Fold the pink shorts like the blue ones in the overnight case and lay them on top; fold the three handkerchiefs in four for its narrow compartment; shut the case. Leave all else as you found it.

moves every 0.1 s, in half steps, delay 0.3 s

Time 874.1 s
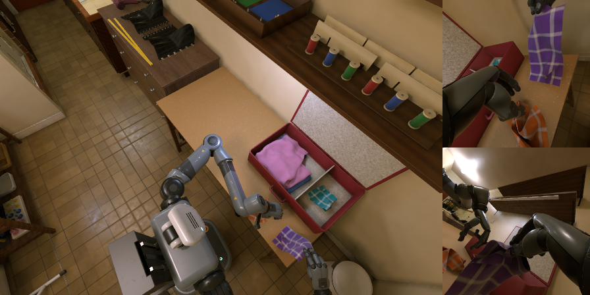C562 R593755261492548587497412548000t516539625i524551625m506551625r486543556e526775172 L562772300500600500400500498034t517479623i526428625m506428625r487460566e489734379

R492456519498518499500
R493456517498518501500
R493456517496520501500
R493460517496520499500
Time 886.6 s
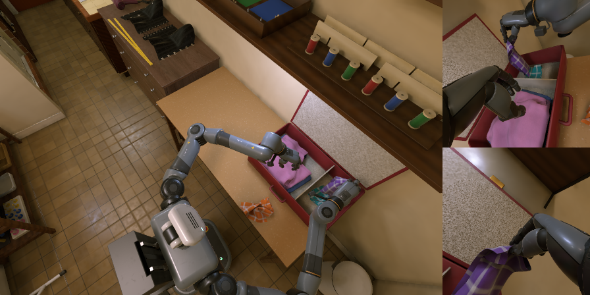C562 R648733330565557549546418534000t516539625i524550625m506549625r486544556e572741216 L584741354510599498402511516034t517479623i526428625m506428625r487460566e472723389

hold
hold
hold
hold
R500500500
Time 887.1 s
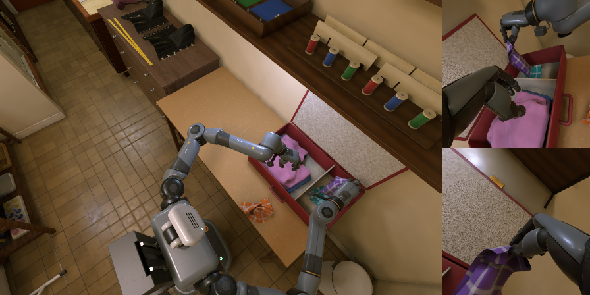C562 R648733330565557549546418534000t516539625i524550625m506549625r486544556e572741216 L584741354510599498402511516034t517479623i526428625m506428625r487460566e472723389

R505506504
R510514507498500501500
R514518510497500503500
R514516510496502505500
R512516510
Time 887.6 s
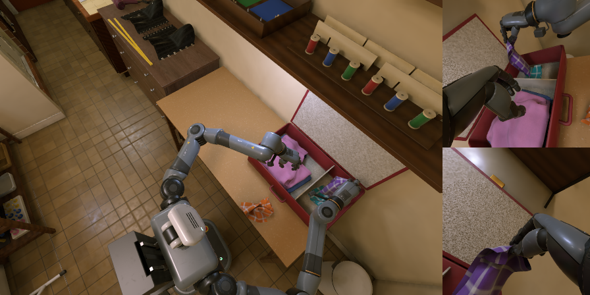C562 R649734331565558549546418535000t516539625i524550625m506549625r486544556e572741217 L583741354511599498402511516034t517479623i526428625m506428625r487460566e472723389

R510516507497500503500e503492511
R499516498496500505500
R487510488497500503500t503524491i499488495m500491495
R480510484497500503500t503522492m500492495
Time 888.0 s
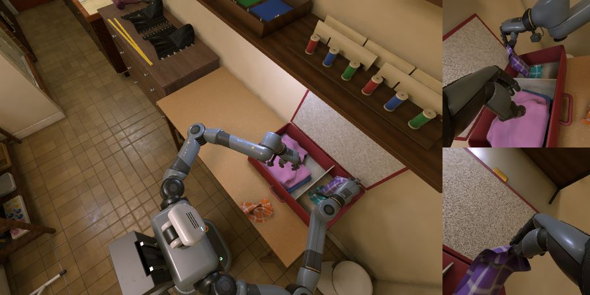C562 R652738333564561547549421536000t516539625i524550625m506549625r486544556e573742220 L583741354511599498402511516034t517479623i526428625m506428625r487460566e472723389

R477510485496500505500
R477512485496500505500i499488495
R477512485496500505500i499488495
R480512484496500505500
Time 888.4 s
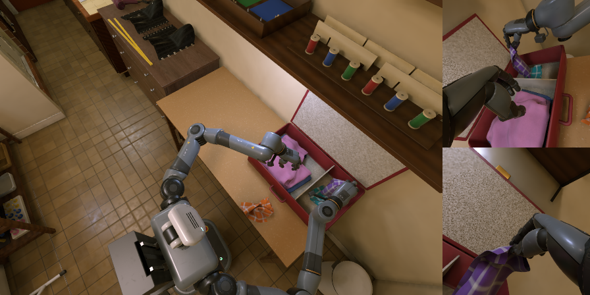C562 R649741331562564546551423538000t516539625i524551625m506550625r486544556e573740218 L583741354511599498402511516034t517479623i526428625m506428625r487460566e472723389

R479512486496500505500
R481514486496500505500
R482514489494500505500
R482514489494500505500
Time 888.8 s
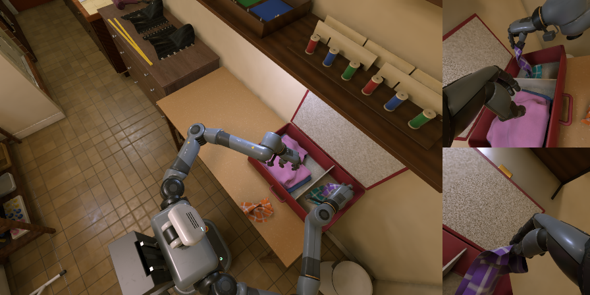C562 R644743327560567544554426540000t516540625i524552625m506550625r486544556e572739213 L584741354510599498402511516034t517479623i526428625m506428625r487460566e472723389

R482512489496500505500
R483512487496500505500
R482512489496500505500e496490484
R485514487496500505500e496488484
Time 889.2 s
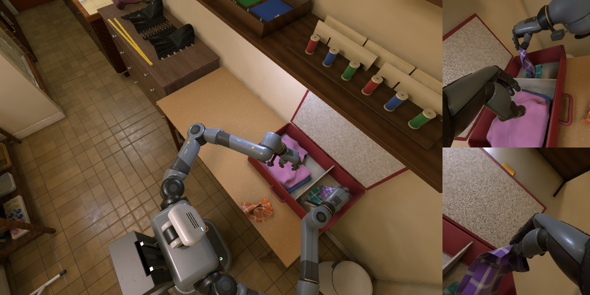C562 R640747325557571542556429542000t516540625i524552625m506550625r486544556e571738209 L584741354510599498402511516034t517479623i526428625m506428625r487460566e472723389

R484512489496500505500
R482514489496500505500
R483514487496500505500
R482512489496500505500
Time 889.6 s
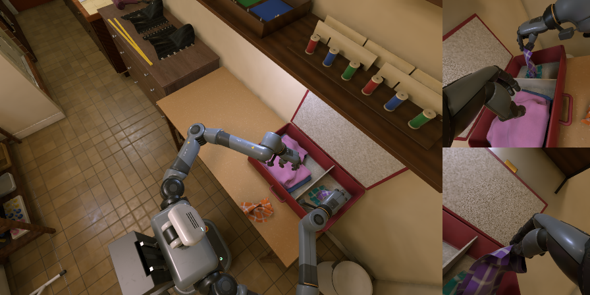C562 R636750322554574540559432544000t516540625i524552625m506550625r486544556e570737206 L584741354511599498402511516034t517479623i526428625m506428625r487460566e472723389

R484512489494500505500
R484514489
R482514489496500505500m500491496
R483514487496500507500
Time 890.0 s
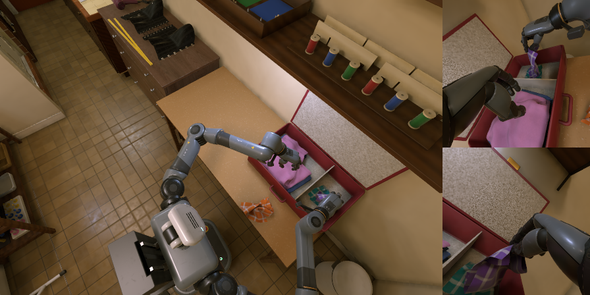C562 R632753319551577538562436546000t516540624i524552625m506550625r486544556e570736203 L584741354510599498402511516034t517479623i526428625m506428625r487460566e472723389

R485514487496500505500
R484516489496500505500
R482516489494500507500
R485514487494500507500
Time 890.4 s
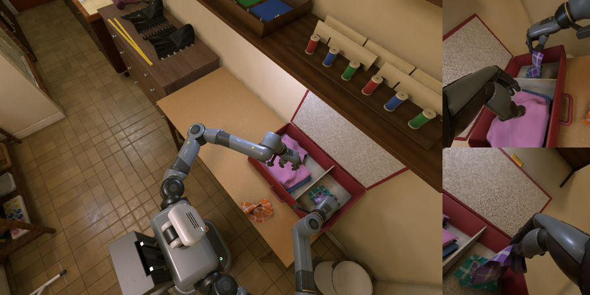C562 R629756316549580536564440548000t516540625i524552625m506550625r486544556e569735200 L584741354510599498402511516034t517479623i526428625m506428625r487460566e472723389

R484514489496500505500
R484516489496500507500
R484516489494500507500
R484516489494500505500e498488493
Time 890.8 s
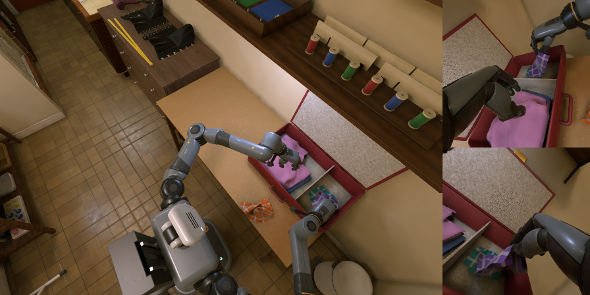C562 R625760314545583533566444550000t516540625i524552625m506550625r486544556e568734197 L584741354510599498402511516034t517479623i526428625m506428625r487460566e472723389

R482516489496500505500
R485514487496500507500
R485516487496500507500
R484514489496500507500
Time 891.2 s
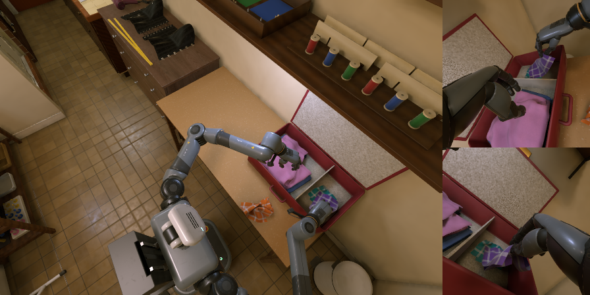C562 R622763311542586530569449552000t516540625i524552625m506550625r486544556e567732195 L584741354510599498402511516034t517479623i526428625m506428625r487460566e472723389

R482516489494500507500
R482516489494500505500
R486514490496500505500
R491508495
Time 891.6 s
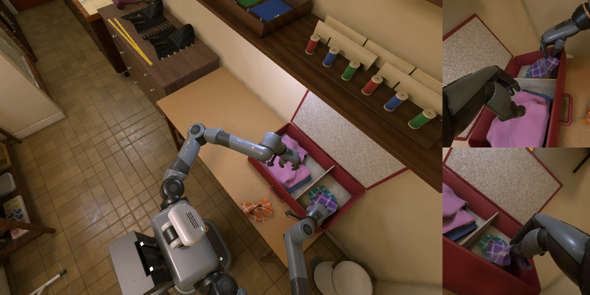C562 R618767308537589527571454553000t516540625i524552625m506550625r486544556e566731193 L584741354510599498402511516034t517479623i526428625m506428625r487460566e472723389

hold
hold
hold
hold
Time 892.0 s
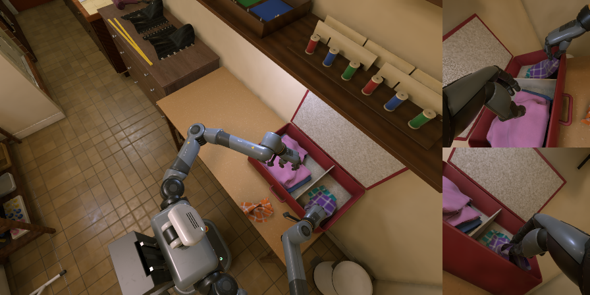C562 R615769307534590525572457554000t516540625i524552625m506550625r486544556e565731192 L584741354511599498402511516034t517479623i526428625m506428625r487460566e472723389

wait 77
R500502500498500501500
R508508502494500507500
R515514504492498512500
R517516507490498514500
R517516505490498514500
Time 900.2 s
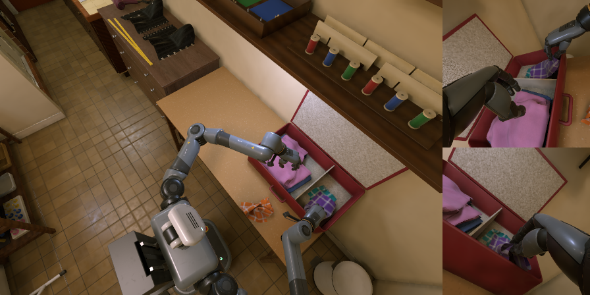C562 R616770307533591524573459555000t516540625i524552625m506550625r486544556e565731192 L583741354511599498402511516034t517479623i526428625m506428625r487460566e472723389

R517516505490498514500t503523492i499486495m500490495
R517514507490498512500t503521492i499487495m500491495
R518512509493498510500
R519508512493498508500
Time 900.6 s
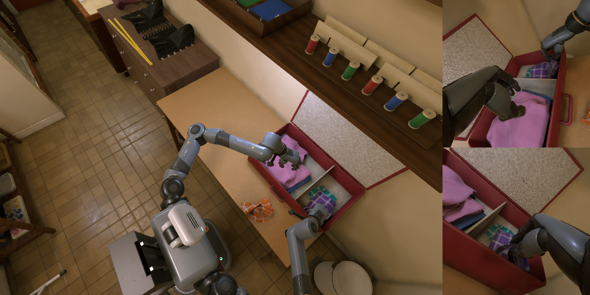C562 R619774308523596518576471558000t516540624i524552625m506550625r486544556e567730196 L584741354510599498402511516034t517479623i526428625m506428625r487460566e472723389

R522506511493500508500
R521506512493500508500e511492528
R521506512494500507500e511490528 Le500500500
R521504512494498507500
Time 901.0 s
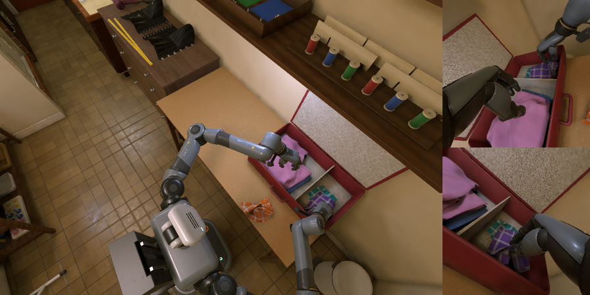C562 R623776310515598512577480561000t516540625i524552625m506551625r486544556e569729201 L584741354511599498402511516034t517479623i526428625m506428625r487460566e472723389

R521508512493498508500
R521506512494500507500
R521506512494500507500
R521506512494500507500
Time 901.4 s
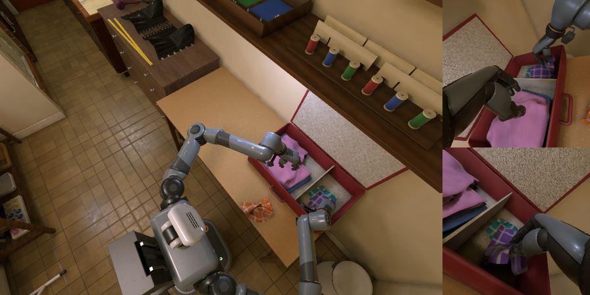C562 R628778312509599507577488562000t516540625i524552625m506551625r486544556e571728208 L583741354511599498402511516034t517479623i526428625m506428625r487460566e472723389

R521508512494498507500
R521510514494498507500
R523510515494500507500
R523512515494500507500t503522492i499486495m500490495
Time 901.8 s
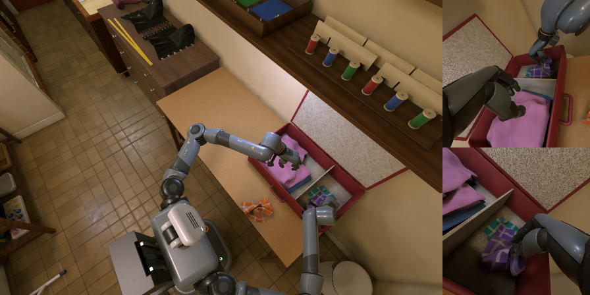C562 R632780315503600503578496563000t516540624i524552625m506551625r486544556e573728215 L583741354511599498402511516034t517479623i526428625m506428625r487460566e472723389

R523512515496498507500t503521492i499487495m500491495
R521512514496498507500
R521510512494500505500t503523492i499487495m500490495
R523510513494500505500t504526490i499485494m500489494
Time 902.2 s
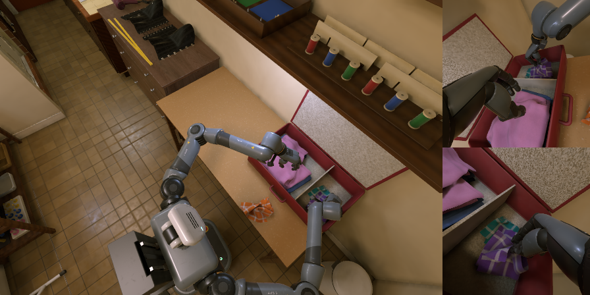C562 R637782318498600498577503564000t516540625i524552625m506550625r486544556e574729224 L584741354511599498402511516034t517479623i526428625m506428625r487460566e472723389

R519512514497500503500t504530487i499483493m500487492
R515512513498500501500t504526489i499485494m500488493
R514512510t503525490m500489494
R514512510500500500500t503521492i499488495m500491495
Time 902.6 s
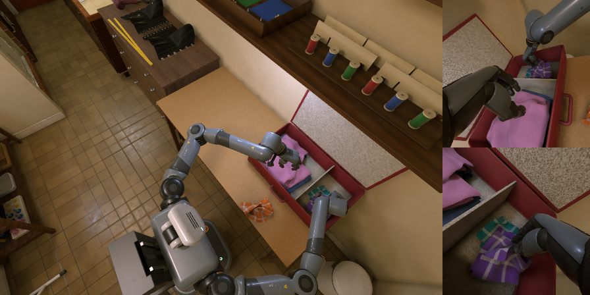C562 R642785321493600494576509564000t516540625i524552625m506550625r486544556e574730234 L584741354511599498402511516034t517479623i526428625m506428625r487460566e472723389

R514512510
R514512508499500502500
R505512504496500505500i499487495
R496512499494500507500t503522491i499486494m500490494
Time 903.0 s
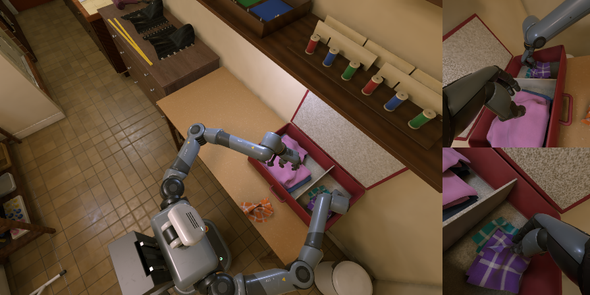C562 R645788323492599494576510564000t516540625i524552625m506551626r486544556e573732241 L583741354511599498402511516034t517479623i526428625m506428625r487460566e472723389

R491512495492500506500t503521492i499486495m500490495
R492512493492500506500
R495508496494500505500
hold
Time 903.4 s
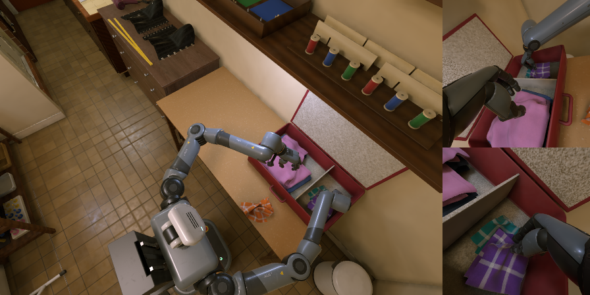C562 R646791324488599490576515564000t516540624i524552625m506551625r486544556e571733247 L584741354510599498402511516034t517479623i526428625m506428625r487460566e472723389

hold
hold
hold
R502498501502500499500t502518494i499490496m500493496r500499501
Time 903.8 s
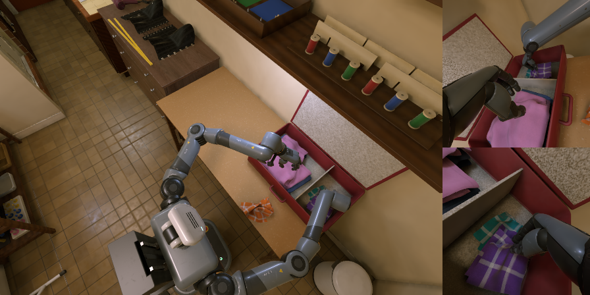C562 R645792323485598487575519563000t516540625i524552625m506551626r486544556e571734249 L584741354511599498402511516034t517479623i526428625m506428625r487460566e472723389

R505498504505500497500t501504497i500501499m500504498r500498504
R507496504506500495500t501489499i501513500m500516500r500499506
R507496504506500493500t501483499i502516499m500518499r500498509
R505498504506500493500t501482500i502516499m500515500
R503498503506500495500t500491500i501508500m500506500
R505498504506500495500i500503500
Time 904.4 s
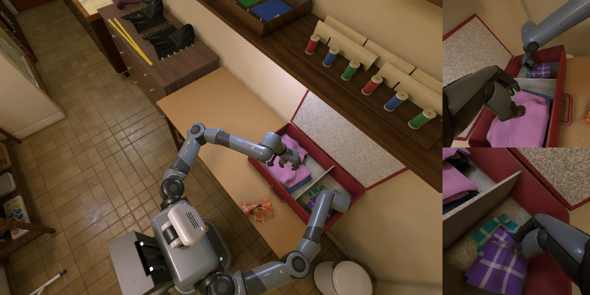C562 R645792324487599490575516564000t516539623i524556625m506556624r487542560e571734248 L584741354511599498402511516034t517479623i526428625m506428625r487460566e472723389

R505498504504500493500
R505500504504500493500
R503498503506500495500
R501498502
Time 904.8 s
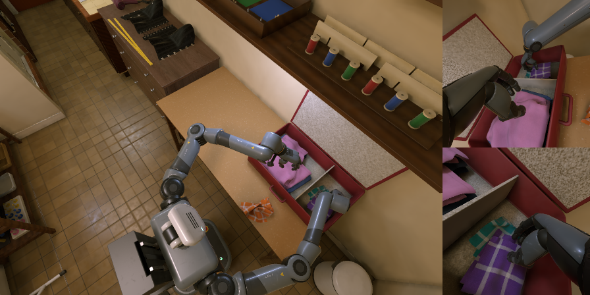C562 R647791325492599494576510564031t517523623i526570625m506570625r487540567e572734246 L584741354511599498402511516034t517479623i526428625m506428625r487460566e472723389

hold
hold
hold
R505498506504500493500e501496490
